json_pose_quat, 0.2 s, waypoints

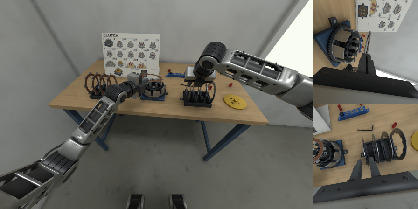R 546 -177 999, 51 -5 -86, -10 -100 0, 22. L 599 60 986, 85 -46 -27, 23 -14 96, 2. Base. Head 0 47. Camera 120 0 1310, 68 0 -73, 0 -100 0
{"right": {"position": [0.546, -0.177, 0.999], "rotation": [0.013, 0.964, -0.047, 0.263], "gripper": 0.022}, "left": {"position": [0.599, 0.060, 0.986], "rotation": [0.516, 0.688, 0.401, 0.316], "gripper": 0.002}, "base": [0.000, 0.000, 0.000], "head": [0.002, 0.821]}

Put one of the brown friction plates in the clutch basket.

{"left": {"position": [0.599, 0.052, 0.977], "rotation": [0.522, 0.683, 0.404, 0.312], "gripper": 0.000}}
